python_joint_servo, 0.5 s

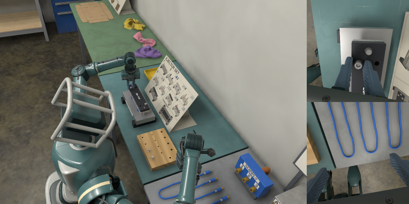R joints 123 55 -89 106 -63 111 -124, 384 -252 247, 0 0 -100, 0 -100 0, 110. L joints 121 79 -104 96 97 -106 94, 400 468 146, 0 0 -100, 98 -21 0, 20. Torso joints 279. Base. Camera 15 -673 1140, 32 66 -68, 92 -39 5
right.servo_j([2.142, 0.961, -1.554, 1.845, -1.102, 1.931, -2.168])
right.gripper.move(0.110)
left.servo_j([2.106, 1.386, -1.806, 1.668, 1.694, -1.849, 1.644])
left.gripper.move(0.020)
torso.move(0.279)
base.move(0.000, 0.000, 0.000)

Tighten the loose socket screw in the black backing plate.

right.servo_j([2.145, 0.959, -1.552, 1.841, -1.099, 1.934, -2.169])
left.servo_j([2.156, 1.378, -1.860, 1.662, 1.705, -1.848, 2.703])
torso.move(0.277)
